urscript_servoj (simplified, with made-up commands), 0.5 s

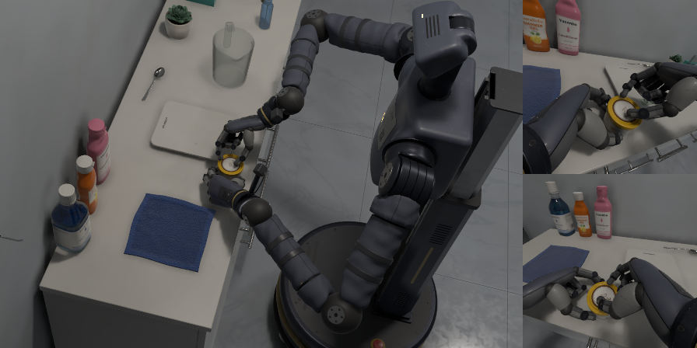R joints 67 27 -87 117 22 -66 115, 486 75 63, 8 59 -80, 100 -6 5, 15, tips 23 26 123, 18 70 124, 7 43 69, -10 40 61, -21 40 55. L joints 13 47 -31 117 55 -37 56, 483 103 23, 0 -80 -61, -100 0 -1, 49, tips 14 -12 124, 23 -79 125, 6 -75 125, -10 -43 56, -22 -42 51. Torso joints 618. Camera 344 1295 1632, 3 -61 -79, -97 -20 12
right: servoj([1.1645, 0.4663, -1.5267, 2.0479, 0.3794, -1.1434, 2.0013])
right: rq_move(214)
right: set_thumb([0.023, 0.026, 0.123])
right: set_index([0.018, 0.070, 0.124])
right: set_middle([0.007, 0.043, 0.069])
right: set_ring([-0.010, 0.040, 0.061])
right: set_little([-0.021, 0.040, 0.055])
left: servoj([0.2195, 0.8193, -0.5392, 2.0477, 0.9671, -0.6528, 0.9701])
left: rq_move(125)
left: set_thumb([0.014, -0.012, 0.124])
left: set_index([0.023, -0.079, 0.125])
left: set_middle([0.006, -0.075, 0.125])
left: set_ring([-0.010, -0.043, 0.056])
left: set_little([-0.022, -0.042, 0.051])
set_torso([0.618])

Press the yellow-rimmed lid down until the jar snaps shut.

right: servoj([1.1515, 0.4473, -1.5428, 2.0185, 0.4051, -1.1434, 1.9909])
right: rq_move(194)
right: set_thumb([0.015, 0.020, 0.124])
right: set_index([0.015, 0.074, 0.125])
right: set_ring([-0.010, 0.041, 0.061])
right: set_little([-0.021, 0.040, 0.056])
left: servoj([0.2250, 0.8169, -0.5416, 2.0432, 0.9745, -0.6530, 0.9666])
left: rq_move(164)
left: set_thumb([0.016, -0.033, 0.121])
left: set_index([0.022, -0.066, 0.123])
left: set_middle([0.006, -0.064, 0.123])
left: set_little([-0.021, -0.041, 0.051])
set_torso([0.617])
